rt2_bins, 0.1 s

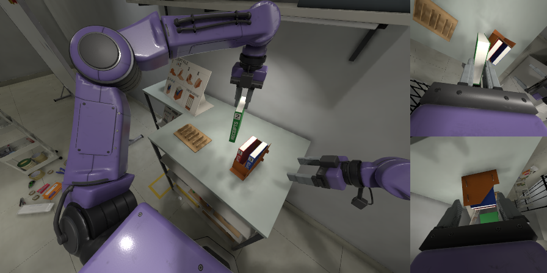R 494 -101 971, 17 68 -71, -97 24 1, 80. L 535 151 1125, 0 0 -100, 17 -99 0, 23. Base. Camera 118 43 1396, 58 36 -73, 53 -85 0

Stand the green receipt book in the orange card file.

0 128 128 128 128 128 128 38 126 112 127 128 128 108 251 128 128 128
